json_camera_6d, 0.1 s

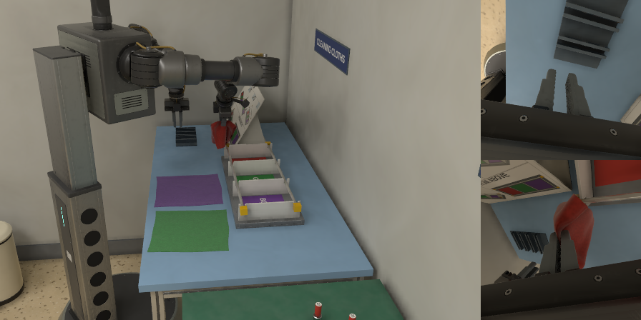R -71 -158 1985, -7 59 81, 11 81 -58, 3. L -289 -165 2190, -1 91 41, 99 -5 13, 16. Base. Camera 1662, 1 -91 -41
{"right": {"position": [-0.071, -0.158, 1.985], "rotation": [0.992, -0.046, 0.120, 0.107, 0.808, -0.579], "gripper": 0.003}, "left": {"position": [-0.289, -0.165, 2.190], "rotation": [-0.137, -0.408, 0.903, 0.990, -0.050, 0.128], "gripper": 0.016}, "base": [0.000, 0.000, 0.000]}

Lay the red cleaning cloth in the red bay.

{"right": {"position": [-0.015, -0.160, 1.974], "rotation": [0.992, -0.040, 0.122, 0.097, 0.857, -0.506], "gripper": 0.004}, "left": {"position": [-0.290, -0.165, 2.191], "rotation": [-0.137, -0.407, 0.903, 0.990, -0.049, 0.129], "gripper": 0.016}, "base": [0.000, 0.000, 0.000]}
